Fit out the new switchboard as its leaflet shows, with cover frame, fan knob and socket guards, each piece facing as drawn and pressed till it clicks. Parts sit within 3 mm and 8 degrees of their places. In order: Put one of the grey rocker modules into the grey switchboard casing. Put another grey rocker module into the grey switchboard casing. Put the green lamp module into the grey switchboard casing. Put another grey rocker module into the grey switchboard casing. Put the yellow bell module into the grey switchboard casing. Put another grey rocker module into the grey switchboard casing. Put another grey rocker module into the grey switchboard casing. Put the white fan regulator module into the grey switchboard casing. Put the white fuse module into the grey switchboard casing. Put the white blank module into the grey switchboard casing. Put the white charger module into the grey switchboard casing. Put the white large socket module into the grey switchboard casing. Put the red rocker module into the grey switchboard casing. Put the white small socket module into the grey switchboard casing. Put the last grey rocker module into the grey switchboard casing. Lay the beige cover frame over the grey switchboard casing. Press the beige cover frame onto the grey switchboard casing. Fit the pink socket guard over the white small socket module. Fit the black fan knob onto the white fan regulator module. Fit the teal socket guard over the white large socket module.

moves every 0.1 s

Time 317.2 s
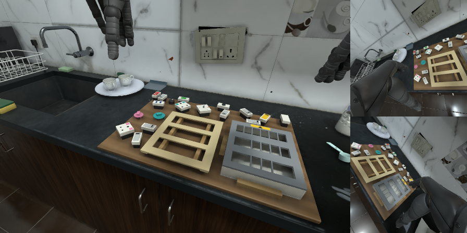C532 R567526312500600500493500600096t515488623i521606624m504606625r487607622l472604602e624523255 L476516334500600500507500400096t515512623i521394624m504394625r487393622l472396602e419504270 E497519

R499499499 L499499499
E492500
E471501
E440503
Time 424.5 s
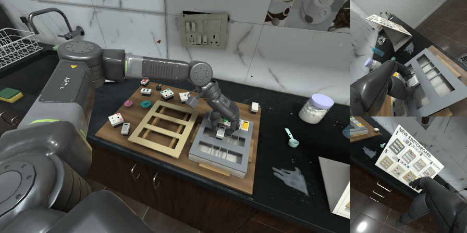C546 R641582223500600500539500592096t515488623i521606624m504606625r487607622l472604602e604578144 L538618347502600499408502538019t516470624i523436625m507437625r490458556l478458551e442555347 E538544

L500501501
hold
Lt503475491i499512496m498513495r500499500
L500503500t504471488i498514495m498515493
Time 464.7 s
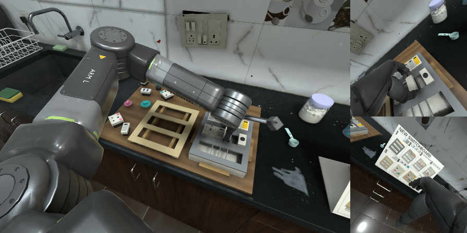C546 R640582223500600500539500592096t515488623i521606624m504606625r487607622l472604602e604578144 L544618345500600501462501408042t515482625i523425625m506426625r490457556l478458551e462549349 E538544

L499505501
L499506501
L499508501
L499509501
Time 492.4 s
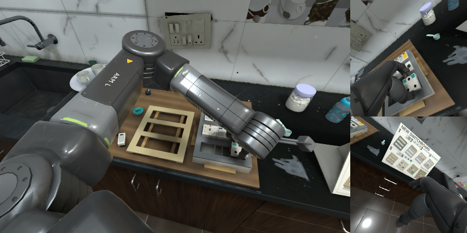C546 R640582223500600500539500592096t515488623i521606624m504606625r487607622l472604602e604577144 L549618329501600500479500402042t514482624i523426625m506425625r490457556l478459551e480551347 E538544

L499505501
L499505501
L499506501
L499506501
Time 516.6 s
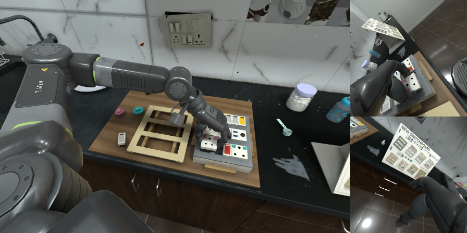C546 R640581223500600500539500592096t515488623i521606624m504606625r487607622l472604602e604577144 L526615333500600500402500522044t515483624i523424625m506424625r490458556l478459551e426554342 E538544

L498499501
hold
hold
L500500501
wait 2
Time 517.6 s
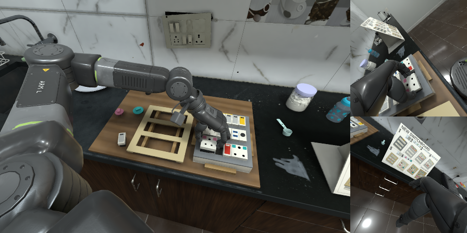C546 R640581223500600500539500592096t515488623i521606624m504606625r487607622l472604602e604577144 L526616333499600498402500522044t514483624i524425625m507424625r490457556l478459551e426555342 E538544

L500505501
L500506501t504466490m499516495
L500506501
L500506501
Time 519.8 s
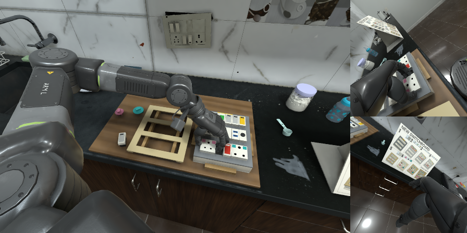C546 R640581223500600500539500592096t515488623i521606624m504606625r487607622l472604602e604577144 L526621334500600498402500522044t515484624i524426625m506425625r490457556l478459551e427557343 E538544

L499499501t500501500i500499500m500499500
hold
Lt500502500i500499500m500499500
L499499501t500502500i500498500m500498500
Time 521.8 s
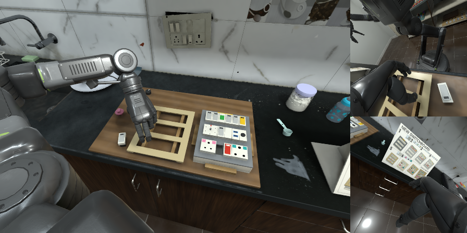C546 R641581223500600500539500592096t515488623i521606624m504606625r487607622l472604602e604577144 L466613342501600500457500590057t515489624i524418625m507417625r490460566l478461559e399557323 E538544

L446504510500525501500
L456510509500520502500
L467516507500515502500
L480516505500509502500
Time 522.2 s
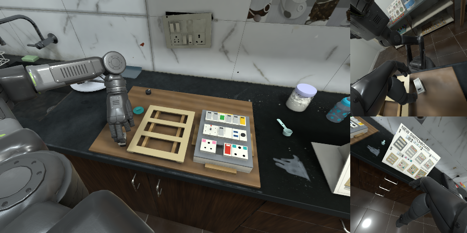C546 R641581223500600500539500592096t515488623i521606624m504606625r487607622l472604602e605577144 L450618344500600500482500598057t515489624i524418625m507417625r490460566l478461559e396557319 E538544

L491512503500504501500
L498506502
L500502501
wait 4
L502500500
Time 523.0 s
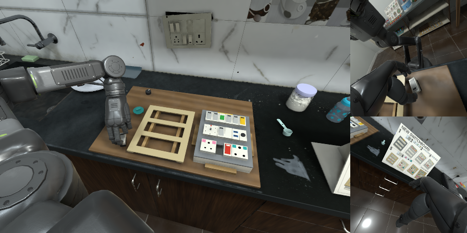C546 R641581223500600500539500592096t515488623i521606624m504606625r487607622l472604602e604577144 L448620345499600500483500599057t515489624i524418625m507417625r490460566l478461559e396557319 E538544

hold
hold
hold
L501502502t500502500i500498500m500498500
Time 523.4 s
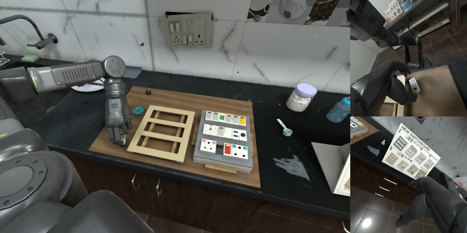C546 R641581223500600500539500592096t515488623i521606624m504606625r487607622l472604602e604577144 L449620345499600500483500599057t515489624i524418625m507417625r490460566l478461559e396557319 E538544

L501506502
L500510501499501500500
L500512501
L500511501500500500500
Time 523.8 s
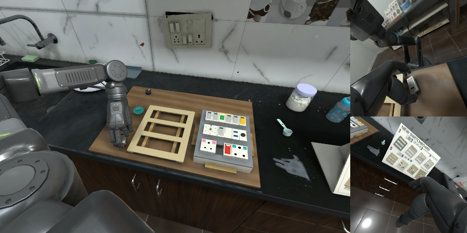C546 R641581223500600500539500592096t515488623i521606624m504606625r487607622l472604602e604577144 L449624345500600499484501599060t515491624i524416625m507415625r490460566l478461559e397557320 E538544

L501508501
hold
L501501500
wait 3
Lt500494500i500505500m500505500
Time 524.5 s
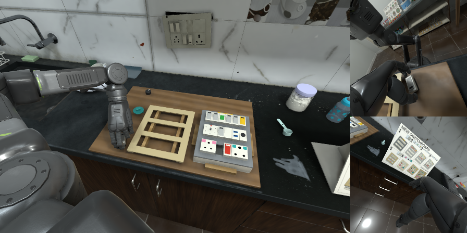C546 R641581223500600500539500592096t515488623i521606624m504606625r487607622l472604602e604577144 L449626345500600500484500599060t515491624i524416625m507415625r490460566l478461559e397557320 E538544

hold
Li500505500m500505500
Lt500496500i500505500m500505500
Lt500496500i500505500m500505500
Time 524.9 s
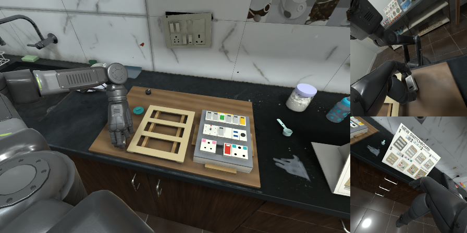C546 R641581223500600500539500592096t515488623i521606624m504606625r487607622l472604602e604577144 L449626345500600500484500599048t515485624i524422625m507421625r490460566l478461559e397557320 E538544

Li500505500m500505500
Lt501500500i500501500m499500500
Lt501491499i499504499m500503499r500500499l501500499
Lt501482497i499507499m500507498r500500497l501500497
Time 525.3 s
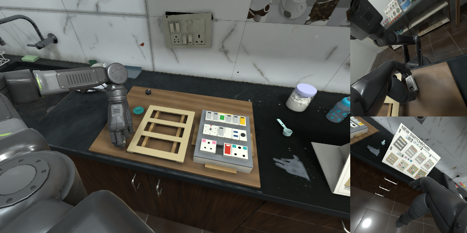C546 R641581223500600500539500592096t515488623i521606624m504606625r487607622l472604602e604577144 L449626345500600500484500599046t515484624i524424625m506424625r490460566l479461559e397557320 E538544

Lt501476495i499511498m500510497
L501496501m499510497r500500497
L501490501t502477495i499513498m499512497r500500497l500500498
L504479501l501500498
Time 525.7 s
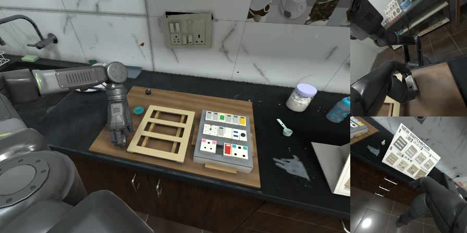C546 R641581223500600500539500592096t515488623i521606624m504606625r487607622l472604602e604577144 L449624345500600500484500599043t515482624i524424625m506424625r490460562l479461556e397557320 E538544

L509469499500501500500r500500497l501499498
L520465497500503500500r500500497l500499498
L533469495500504500500
L548478493499506500500r500499497l500500498
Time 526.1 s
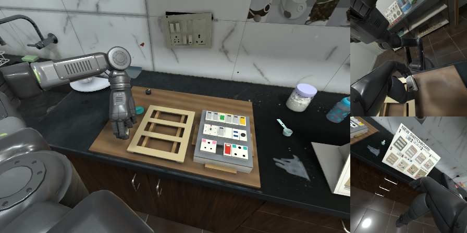C546 R641581223500600500539500592096t515488623i521606624m504606625r487607622l472604602e605577144 L456612344500600500487500599043t515482624i524425625m506425625r490460559l479460554e399557322 E538544

L559489491499507500500
L565497489500508500500l500499498
L566500488500508500500e549502534
L566500488500509500500m500511497r499499499e554500532
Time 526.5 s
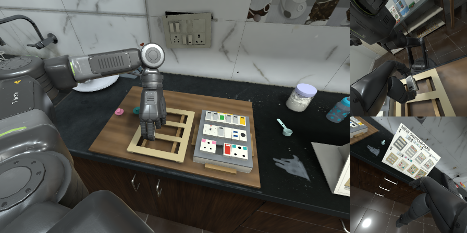C546 R641581223500600500539500592096t515488623i521606624m504606625r487607622l472604602e604577144 L481609340499600500498500600043t515482624i524425625m506425625r490459557l478459551e415558336 E538544

L566499489500509499500
L566500488500508499500
L566499488500508499500
L564500489500508500500e567500513
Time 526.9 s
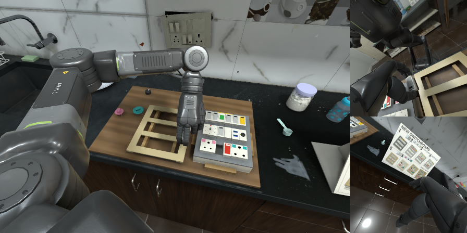C546 R640581223500600500539500592096t515488623i521606624m504606625r487607622l472604602e604577144 L508609335499600500510500599043t515482624i524425625m506425625r490458556l478459551e440559347 E538544

L562500489500508499500
L553501491500507499500
L540504493500505499500
L525506496500503499500
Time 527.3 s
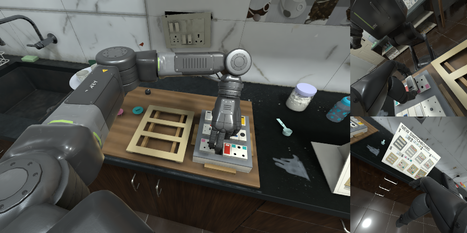C546 R640581223500600500539500592096t515488623i521606624m504606625r487607622l472604602e604577144 L530609332499600499520501598043t515482624i524425625m506425625r490458556l478459551e464560349 E538544

L512507498500502499500
L503505500
hold
L499500500
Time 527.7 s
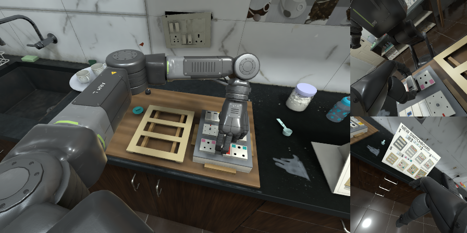C546 R640581223500600500539500592096t515488623i521606624m504606625r487607622l472604602e604577144 L534612331500600499522501598043t515482624i524425625m506425625r490458556l478459551e468561349 E538544

hold
hold
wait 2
L497499501
hold
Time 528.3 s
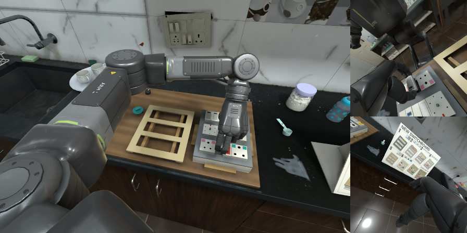C546 R640581223500600500539500592096t515488623i521606624m504606625r487607622l472604602e604577144 L534612331500600500522500598043t515482624i524425625m506425625r490458556l478459551e467561349 E538544

L498499500
hold
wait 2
L500500501t503469492i498516497m499515496r500499499l500499500
L500502501t503467491i498517496
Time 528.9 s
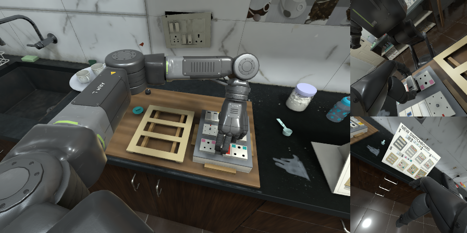C546 R640581223500600500539500592096t515488623i521606624m504606625r487607622l472604602e604577144 L534612331500600500522500598042t515482624i524425626m506425625r490458556l478458551e467561349 E538544

L500504501500499501500
L500504500t503467490m500515495
L499504500500500500500
L499505500
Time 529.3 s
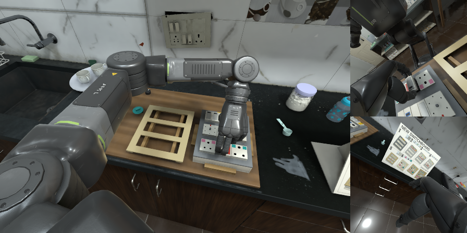C546 R640581223500600500539500592096t515488623i521606624m504606625r487607622l472604602e604577144 L534614331499600500521501598042t515482624i524425625m506425625r490457556l478458551e468562349 E538544

L499505501
L499505501
L499505501
L499505500e501499500
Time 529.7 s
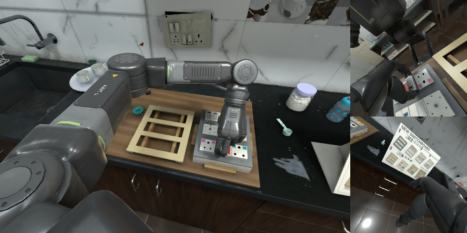C546 R640581223500600500539500592096t515488623i521606624m504606625r487607622l472604602e604577144 L534616331499600500521501598042t515482624i524425625m507425625r490457556l478458551e468564349 E538544

L499505500
L499504500
L499505501
L499506501
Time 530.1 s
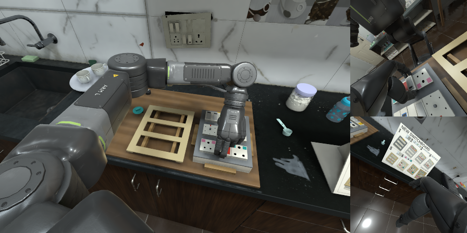C546 R640581223500600500539500592096t515488623i521606624m504606625r487607622l472604602e604577144 L534618331500600500521500598042t515482624i524425625m507425625r490457556l478458551e468564349 E538544

L499507501
L499507500
L499507500
L499508500
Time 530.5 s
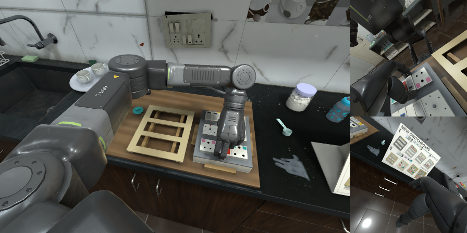C546 R640581223500600500539500592096t515488623i521606624m504606625r487607622l472604602e604577144 L534619331500600500521500598042t515482624i524425625m507425625r490457556l478458551e468564349 E538544

L499509501
L499511501
L499512501
L500512501
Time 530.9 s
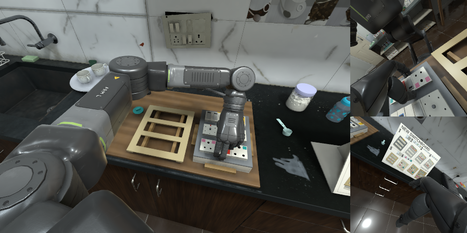C546 R640581223500600500539500592096t515488623i521606624m504606625r487607622l472604602e604577144 L534621332500600500521500598042t515482624i524426625m507425625r490457556l478458551e468565349 E538544

L499513501
L499515501
L500500502500500500500
L500500502
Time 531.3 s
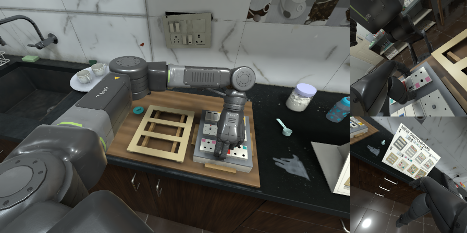C546 R640581223500600500539500592096t515488623i521606624m504606625r487607622l472604602e604577144 L534620332500600500521500598042t515482624i524426625m507425625r490457556l478458551e468565349 E538544

hold
hold
hold
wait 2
Rt511507502i500505498m500502500
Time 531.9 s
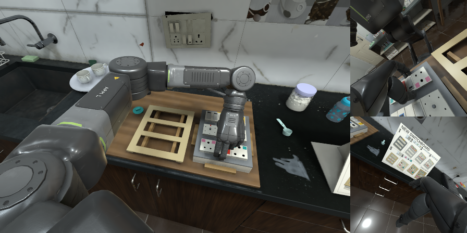C546 R640581223500600500539500592096t515488623i521606624m504606625r487607622l472604602e604577144 L534620331500600500521500598042t515482624i524426625m507425625r490457556l478458551e468566349 E538544

Rt543533499i502515493m500510498r499506498l499501499
Rt559563483i504530481m500524494r498514495l496506496
Rt545585463i505529479m500538483r497528485l492512490
Rt501586453i504523479m500534480r496529480l491515487
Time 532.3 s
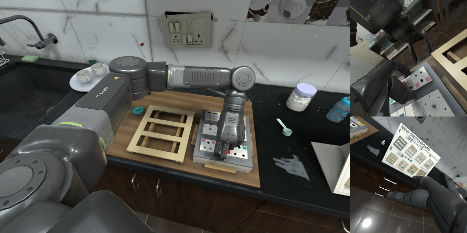C546 R640581223500600500539500592071t577546609i525633608m504632619r486622616l468608600e604577144 L534620331500600500521500598042t515482624i524426625m507425625r490457556l478458551e468566348 E538544

Rt483555467i502510489m501517488r497520484l492513488
Rt483524487i501503497m501508492r498507494
Rt492505499i501501499m500499501
Rt494496507i502493507m500466519r501484512l499499501
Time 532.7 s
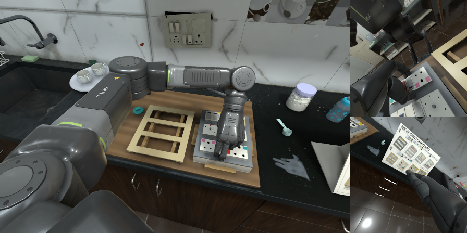C546 R640581223500600500539500592031t561600577i527641600m505651605r482641601l461621588e604577144 L534620331500600500521500598042t515482624i524426625m507425625r490457556l478458551e468566348 E538544

Rt489489513i502484513m500410512r504429517l504465517
Rt481483515i502477517m501396468r507400482l514425503
Rt477483511m501430440r506419448l516422468
Rt483489504i501489506r504466445l507454451
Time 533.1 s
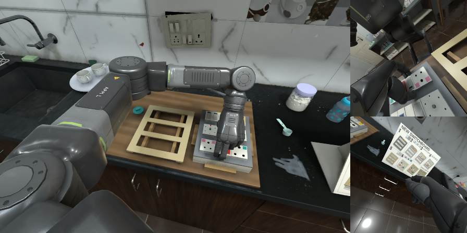C546 R640581223500600500539500592000t541585593i529620617m505541585r489541590l473548592e604577144 L534620331500600500521500598042t515482624i524426625m507425625r490457556l478458551e468566348 E538544

Rt493495500i500490504m500499480l504490465
Rt498497501m500500494l504501490
Ri499496502r500501495l501501496 Lt502472493i499514497m499514496
L499500501t501488498i499506499m500506499
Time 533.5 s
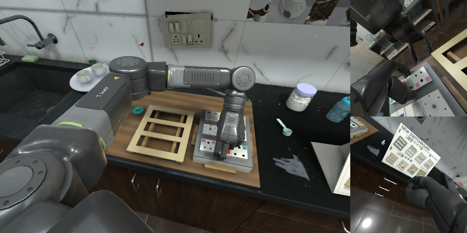C546 R640581223500600500539500592000t533579594i529610621m505540564r491537561l478537557e604577144 L534620331500600500521500598042t515482624i524426625m507425625r490457556l478458551e468566348 E538544

L499499501t500501500i500499500m500499500
Re501505503 Lt500501500i500499500
Re503511507 Lt500501500i500498500m500498500
Re505515511 Lt500502500i500498500m500498500
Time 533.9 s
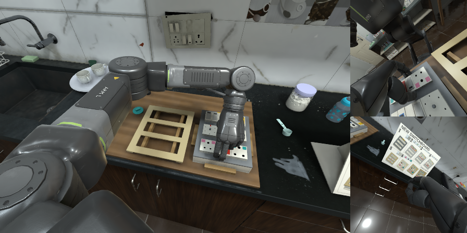C546 R640581223500600500539500592000t533578595i529610621m505540564r490538559l478538555e604579145 L534621331500600500521500598047t515485624i524423625m507423625r490457556l478458551e468566348 E538544

Re505517512 Lt500504500i500496500m500496500r500500501
Re505516513 Lt500505500i500495500m500495500r500503503l500500503
Re505516514 Lt500503500i500497500m500497500r500502506l501502505
Re506517517 Lt500501500r500501504l501503506
